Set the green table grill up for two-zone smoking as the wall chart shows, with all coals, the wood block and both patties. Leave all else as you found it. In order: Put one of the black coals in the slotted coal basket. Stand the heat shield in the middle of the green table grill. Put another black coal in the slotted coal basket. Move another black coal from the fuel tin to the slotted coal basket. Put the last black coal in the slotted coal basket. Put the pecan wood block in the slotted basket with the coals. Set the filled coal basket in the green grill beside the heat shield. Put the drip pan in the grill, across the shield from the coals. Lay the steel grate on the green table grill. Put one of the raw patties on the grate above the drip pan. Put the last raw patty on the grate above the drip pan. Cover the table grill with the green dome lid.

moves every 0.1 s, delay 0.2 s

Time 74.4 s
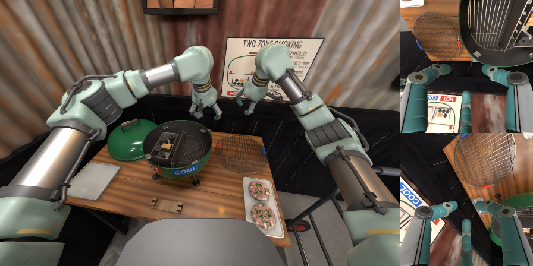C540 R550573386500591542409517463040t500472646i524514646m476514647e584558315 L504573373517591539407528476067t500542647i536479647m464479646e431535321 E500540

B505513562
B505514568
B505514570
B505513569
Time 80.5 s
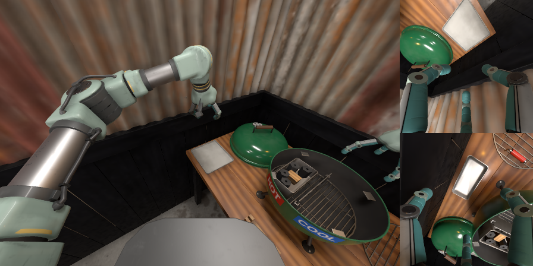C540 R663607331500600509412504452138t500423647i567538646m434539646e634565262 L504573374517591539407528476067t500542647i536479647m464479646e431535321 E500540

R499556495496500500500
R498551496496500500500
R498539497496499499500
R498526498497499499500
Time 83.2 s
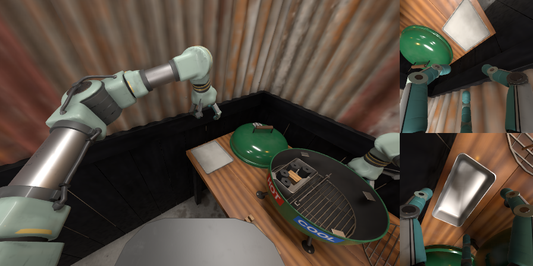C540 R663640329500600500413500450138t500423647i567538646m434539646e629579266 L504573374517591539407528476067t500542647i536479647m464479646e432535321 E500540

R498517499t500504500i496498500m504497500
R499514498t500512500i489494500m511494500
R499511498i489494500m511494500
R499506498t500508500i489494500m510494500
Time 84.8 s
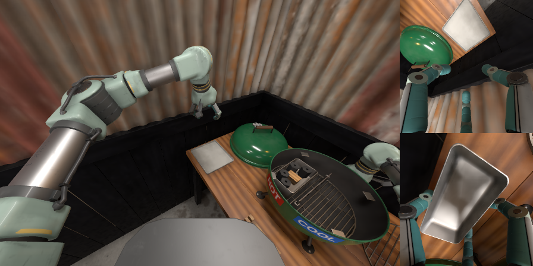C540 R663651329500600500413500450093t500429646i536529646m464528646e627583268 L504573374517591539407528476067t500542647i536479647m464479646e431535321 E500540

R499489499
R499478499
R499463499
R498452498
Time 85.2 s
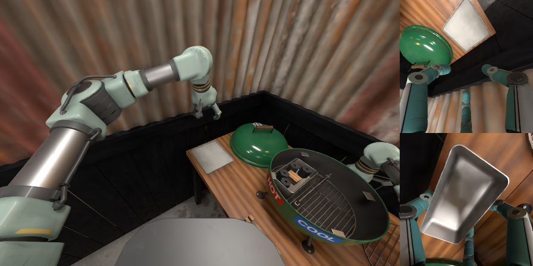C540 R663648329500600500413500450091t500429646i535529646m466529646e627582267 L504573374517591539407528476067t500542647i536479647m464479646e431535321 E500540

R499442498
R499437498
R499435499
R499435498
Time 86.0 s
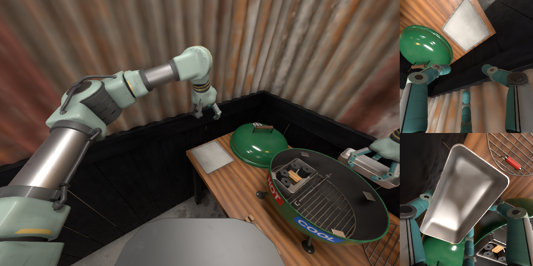C540 R663605328500600500413500451091t500429646i534529646m466529646e633564267 L504573374517591539407528475067t500542647i536479647m464479646e431535321 E500540

R478472487500518500500
R476484486500521501500
R475494485500522501500
R474499485500522501500
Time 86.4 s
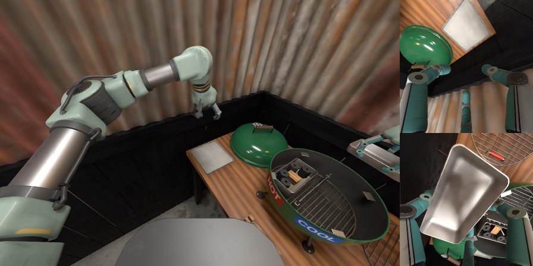C540 R656593325501600500405501470091t500429646i534529646m466529646e636557261 L504573374517591539407528476067t500542647i536479647m464479646e431535321 E500540

R474501485500521500500
R474501485500521500500
R475501486500522501500
R475501486500522501500
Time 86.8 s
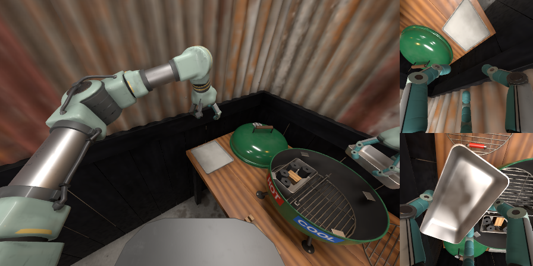C540 R647594320501600500400501498091t500429646i534529646m466529646e638555252 L504573374517591539407528476067t500542647i536479647m464479646e431535321 E500540

R475501486500522501500
R475501485500521500500
R475501485500521500500
R475501486500521500500
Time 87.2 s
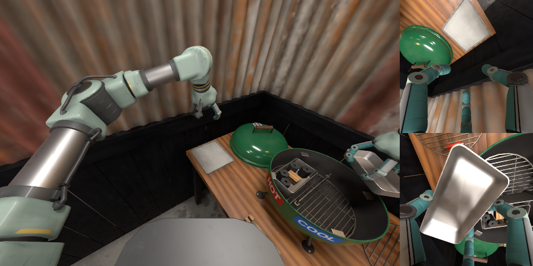C540 R638595315500600500403500526091t500429646i534529646m466529646e639553246 L504573374517591539407528476067t500542647i536479647m464479646e431535321 E500540

R475500486500522501500
R475501486499522501500
R475501485499521500500
R475501486500521500500
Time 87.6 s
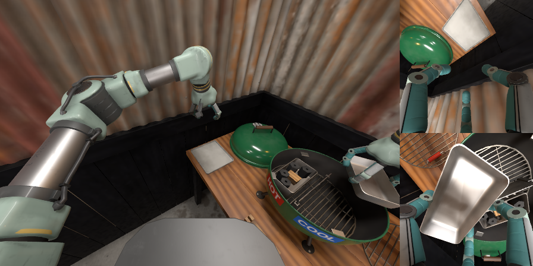C540 R629596310500600500415500552091t500429646i534529646m466529646e640551241 L504573374517591539407528476067t500542647i536479647m464479646e432535321 E500540

R475500486500521500500
R475500486500522500500
R476501486500521500500
R478501487500519500500
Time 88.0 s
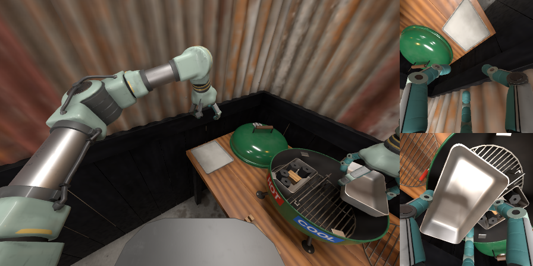C540 R619597305500600500432500573091t500429646i534529646m466529646e640550239 L504573374517591539407528476067t500542647i536479647m464479646e432535321 E500540

R482500489500515501500
R487500492500510501500
R493499495500506500500
hold
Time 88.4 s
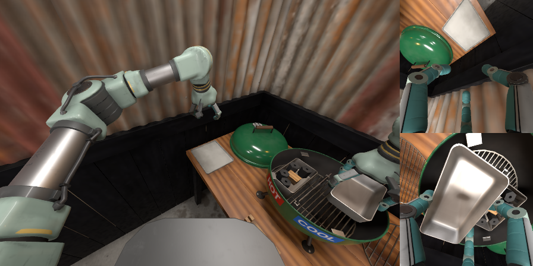C540 R613598301500600500449500586091t500429646i534529646m466529646e641550237 L504573374517591539407528476067t500542647i536479647m464479646e432535321 E500540

R499498499
hold
hold
hold
hold
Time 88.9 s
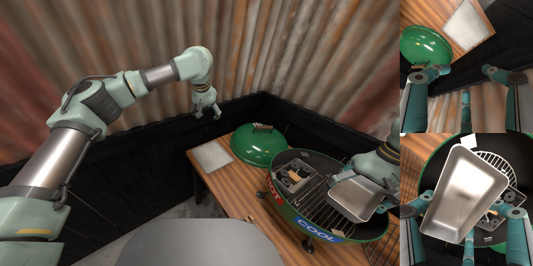C540 R612598301500600500451500587091t500429646i534529646m466529646e641550237 L504573374517591539407528476067t500542647i536479647m464479646e432536321 E500540

R500508499
R500519498
R501529497
R501532498
R501533498
R500532497
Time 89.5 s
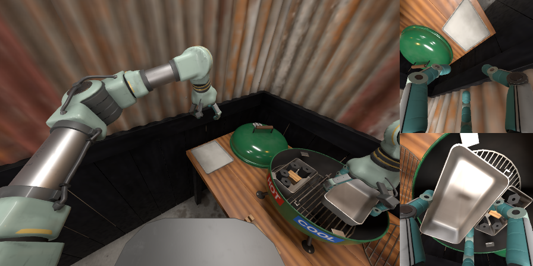C540 R613606301500600500451500587091t500429646i534529646m466529646e641550236 L504573374517591539407528476067t500542647i536479647m464479646e432535321 E500540

R500529497500500501500
R500526497
R500522498
R499518498
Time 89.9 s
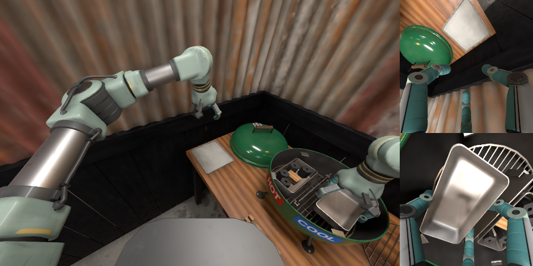C540 R613618300499600500451500587091t500429646i534529646m466529646e641551235 L504573374517591539407528476067t500542647i536479647m464479646e432536321 E500540

R499514499
R499512499t500520502i488486497m512486497
R499508498t500515503i496491500m504491500
Rt500506502i513500502m487500502
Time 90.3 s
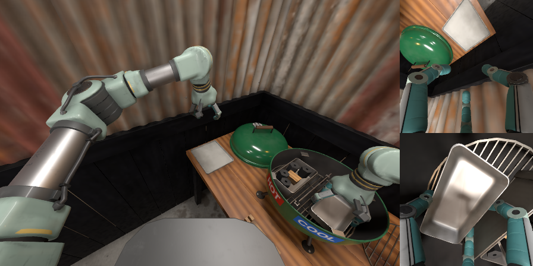C540 R613626300499600500451500587091t500429646i534529646m466529646e641552236 L504573374517591539407528476067t500542647i536479647m464479646e432536321 E500540

R500500497t500499501i525507501m475507501
Rt500498500i527508499m473508499
Ri522507497m477507497
Ri510502498m490502498
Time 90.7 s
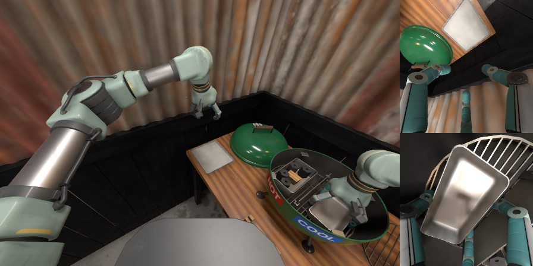C540 R614628299499600500451500587112t500429647i550534648m450534648e641552236 L504573374517591539407528476067t500542647i536479647m464479646e432536321 E500540

Ri502499500m498499500
Rt500501500
Ri498499500m503499500
R499496499i498499500m502499500
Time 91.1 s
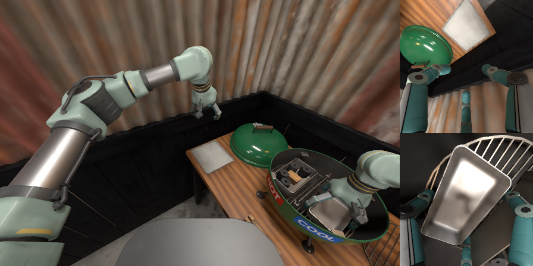C540 R614628299499600500451500587131t500427646i564537646m436537646e641552236 L504573374517591539407528476067t500542647i536479647m464479646e432536321 E500540

R499487499
R499477499
R499468499
R499463499
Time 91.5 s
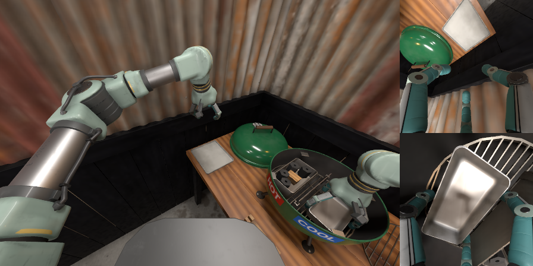C540 R613626299499600500451500587127t500428646i562536646m438536646e641551235 L504573374517591539407528476067t500542647i536479647m464479646e432535321 E500540

R499455499
R499450500501499499500t500503500i496497500m504497500
R497448504503492498500t500511500i489494500m511493500
R495451510505486498500t500511500i489494500m511494500
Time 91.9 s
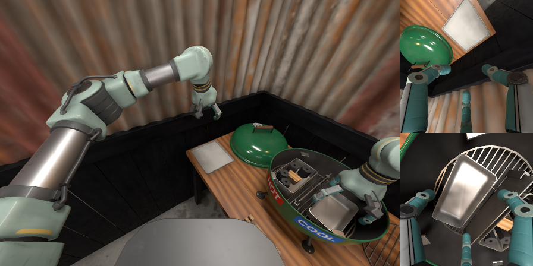C540 R614611299499600500451499587127t500428646i562536646m438536646e641548234 L504573374517591539407528476067t500542647i536479647m464479646e432535321 E500540

R490463522506481497500t500509500i489494500m511494500
R487476532506480496500t500505500i489494500m511494500
R484488538506480496500t500504500i489494500m511494500
R484493540506481496500t500506500i489494500m511494500e493515543
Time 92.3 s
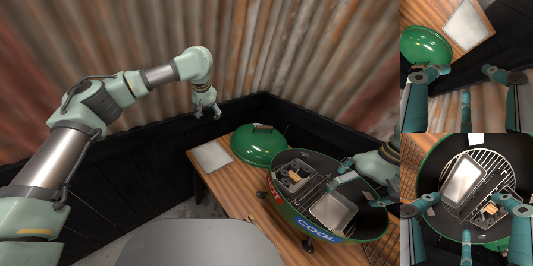C540 R612595305502600507435496576099t500440646i549528646m451528646e640551241 L504573374517591539407528476067t500542647i536479647m464479646e432536322 E500540

R484496539506481495500t500508500i490494500m511494500e491513540
R484496539507481494500t500509500i490494500m510494500e490513538
R483496539507480494500t500509500i490494500m510494500e488513538
R483496539506481494500t500512500i495497500m504497500
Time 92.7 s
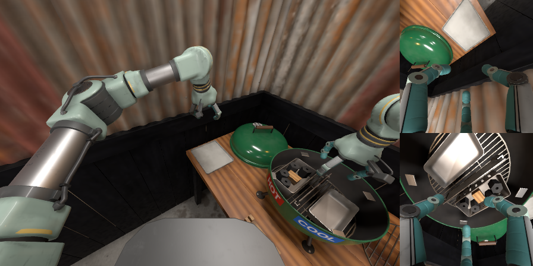C540 R606593320505599515418495557074t500448646i536521646m464521646e637556256 L504573374517591538407528476067t500542647i536479647m464479646e432535321 E500540

R484496540506481493500t500512500i496498500m504498500
R484497540506481493500t500512500i497498500m503498500
R484496539506481492500t500501500
R484496539506481492500t500505498i490494497m511494497
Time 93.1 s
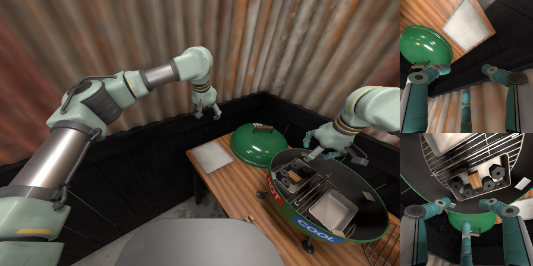C540 R601592336508597524406499534054t500462647i529517646m471517646e632561269 L504573374517591539407528476067t500542647i536479647m464479646e432536321 E500540

R484495538506481491500t500501500i499499500m501499500
R484496537505482491500t500508499i494496498m506496498
R487497530505482490500t500501501i504502501m496502501e479518526
R490497522505483491500t500501500i499500500m501500500e483519518
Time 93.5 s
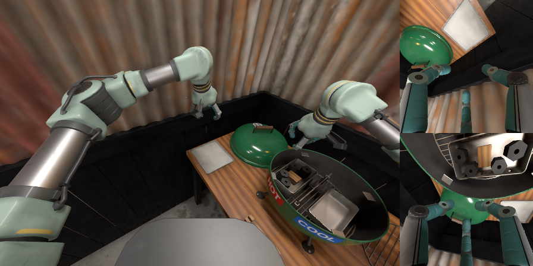C540 R595591352510594533401508510042t500467646i523513645m477513645e625566281 L504573374517591539407528476067t500542647i536479647m464479646e432535321 E500540

R494498511504489494500t500500501i504503502m496503502
R497497503502495497500m497502501
R499498499
hold
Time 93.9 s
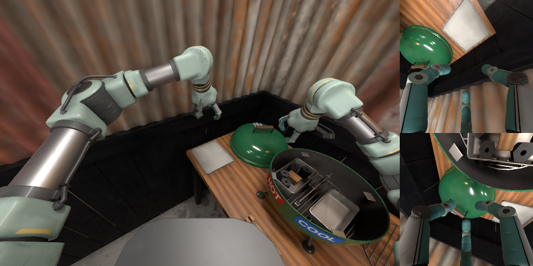C540 R592591360513591539402517492043t500469646i525515646m476514646e621570285 L504573373517591539407528475067t500542647i536479647m464479646e432535321 E500540

hold
B500500499
B498498492
B494494477
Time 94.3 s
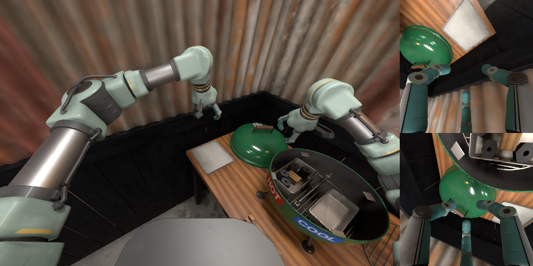C540 R592591360513591540402518492045t500470647i526515647m474515647e621570286 L504573373517591539407528476067t500542647i536479647m464479646e432535321 E500540

B490491461
B486488447
B483485438
B482484432
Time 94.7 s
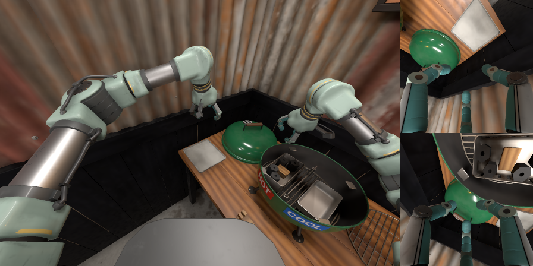C540 R593591359513591540402518492045t500470647i526516647m474515647e622570284 L505573373517591538407528476067t500542647i536479647m464479646e433535320 E500540

B482484430
B482485432
B484486440
B487489451
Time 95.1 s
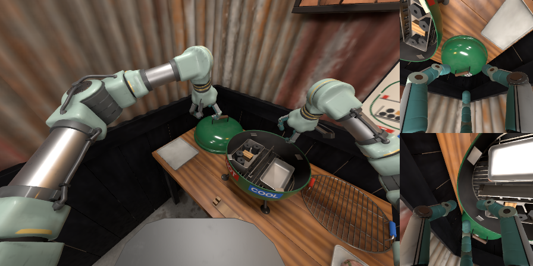C540 R592591360513591540402517492045t500470647i526516647m474515647e620570286 L504573373517591539407528476067t500542647i536479647m464479646e431535321 E500540

B491492465
B495496480
B498497490
B498495485
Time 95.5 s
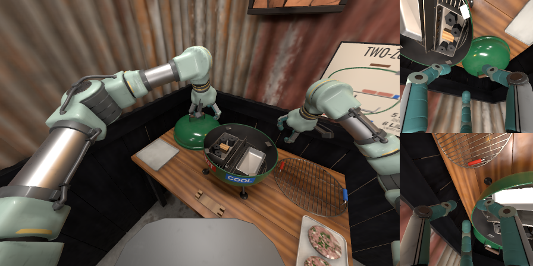C540 R592591360513591540402517492045t500470647i526516647m474515647e619570287 L504573374517591539407528476067t500542647i536479647m464479646e431536322 E500540

B496490470
B493485454
B491481443
B490479435
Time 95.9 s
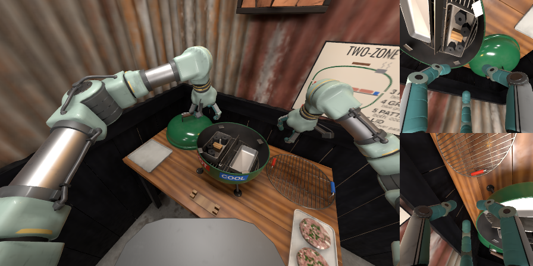C540 R593590359514591539402518492045t500470647i526516647m474515647e623570284 L505574373518591538407528476067t500542647i536479647m464479646e434535320 E500540

B490478431
B490478431
B490480437
B492483446
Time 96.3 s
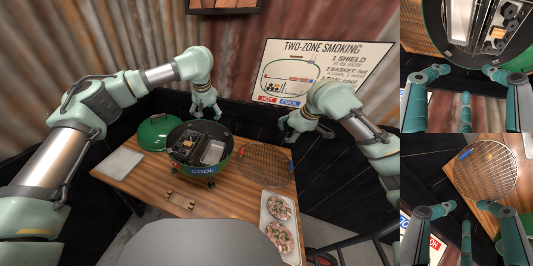C540 R592591359513591540402517492045t500470647i526516647m474515647e620570285 L504573373517591539407528476067t500542647i536479647m464479646e431535321 E500540

B494487459
B496492474
B498497489
hold
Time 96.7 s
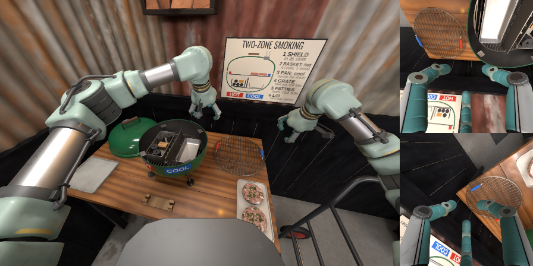C540 R591591360513591540402517492045t500470647i526516647m474515647e619570286 L504573374517591539407528476067t500542647i536479647m464479646e430535322 E500540

hold
hold
hold
hold
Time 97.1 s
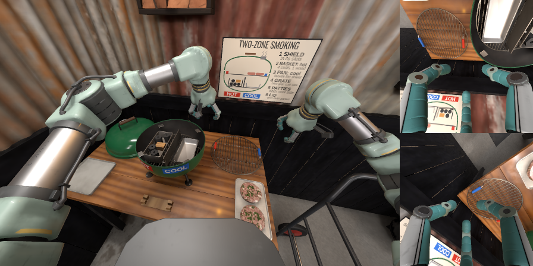C540 R592591360513591540402518492045t500470647i526516647m474515647e621570286 L504573374517591538407528475067t500542647i536479647m464479646e432535321 E500540

hold
hold
hold
hold
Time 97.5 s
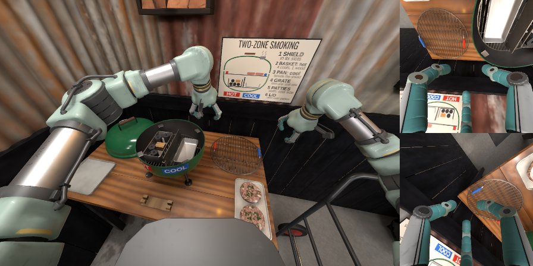C540 R592591360513591540402518492045t500470647i526516647m474515647e620570286 L504573374517591539407528476067t500542647i536479647m464479646e432535321 E500540

hold
R499500500t500501500i499499500m501500500 L501499499t500499500i499501500
R498507505500499500500t500503499i496498499m503498499 L510503501501500501500t500491500i492505500m508505500
R495516512500498501500t500507498i491495497m508495497 L521508505502500502500t500488500i489506500m510506500
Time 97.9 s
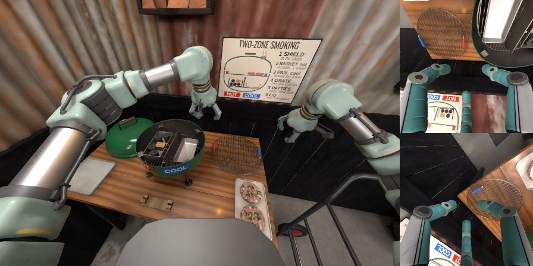C540 R592591360513591540402518492045t500470647i526515647m474515647e621570286 L505573374517591539407528476067t500542647i536479647m464479646e432535321 E500540

R493527521500497501500t500502499i497498499m502498499 L534518509503500503500t500489500i490506500m510506500
R492535527501497501500t500504499i495496498m505497499 L541526511503500503500t500496499i495503499m504502499
R491540530501497501500t500497502i504502502m497502502 L541535511503501503500t500489496i486508494m513508495
R491541531501498501500t500498501 L535541510503501503500t500498500i497502499m502501500
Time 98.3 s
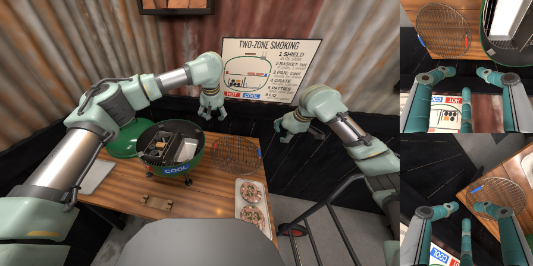C540 R590600367511591540402516489033t500474645i520512645m478512645e616578289 L516580377514590541406525476043t500530646i526485647m474485646e445539322 E500540

R490541531501498501500t500497501 L525547508503500503500t500492498i491505497m509505497
R490541531501497501500i502501500 L516552505503500503500t500504502i505497503m496498503
R490541531501497501500 L506555503503500503500
R490540531501497501500 L499557501503501503500
